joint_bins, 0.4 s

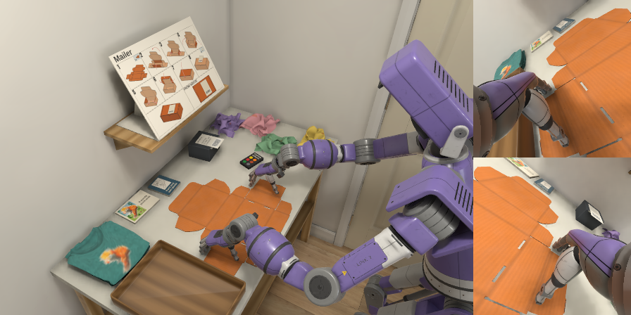R joints 70 13 -52 67 22 -65 39, 626 -59 804, -7 0 -100, 100 5 -7, 96, tips 15 -12 123, 21 106 124, 4 106 125, -13 107 122. L joints 56 37 -31 77 32 -63 25, 594 306 804, -7 -1 -100, -99 -11 7, 96, tips 15 12 123, 21 -106 124, 4 -106 125, -12 -107 122. Torso joints 450. Base. Camera 143 932 1875, 41 -65 -64, -85 -53 1

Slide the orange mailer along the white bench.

127 126 128 123 127 132 128 255 128 128 128 128 128 128 128 128 128 128 128 128 127 126 127 124 127 132 127 255 128 128 128 128 128 128 128 128 128 128 128 128 128 128 128 128
